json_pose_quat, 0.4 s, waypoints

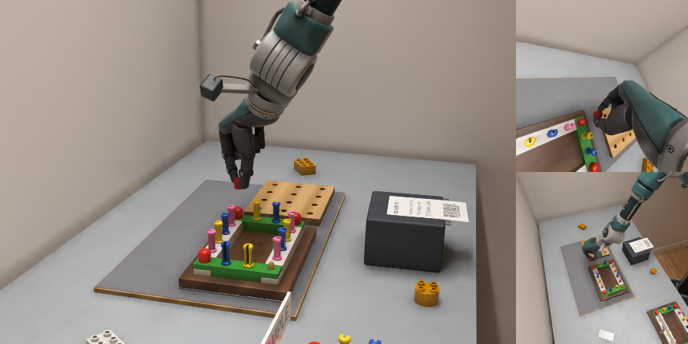R 236 -693 100, -1 0 -100, -16 -99 0, 4, tips 14 34 125, 15 60 126, 7 44 64, -10 42 58, -22 41 52. Base. Camera 829 73 443, -60 -73 -33, -77 64 0
{"arm": {"position": [0.236, -0.693, 0.100], "rotation": [0.002, 0.997, -0.080, -0.006], "gripper": 0.004, "thumb": [0.014, 0.034, 0.125], "index": [0.015, 0.060, 0.126], "middle": [0.007, 0.044, 0.064], "ring": [-0.010, 0.042, 0.058], "little": [-0.022, 0.041, 0.052]}, "base": [0.000, 0.000, 0.000]}

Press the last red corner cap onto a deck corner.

{"arm": {"position": [0.300, -0.558, 0.100], "rotation": [-0.002, 0.997, -0.081, -0.004], "gripper": 0.000, "thumb": [0.015, 0.042, 0.122], "index": [0.016, 0.053, 0.123], "ring": [-0.010, 0.041, 0.058], "little": [-0.021, 0.040, 0.053]}, "base": [0.000, 0.000, -0.001]}
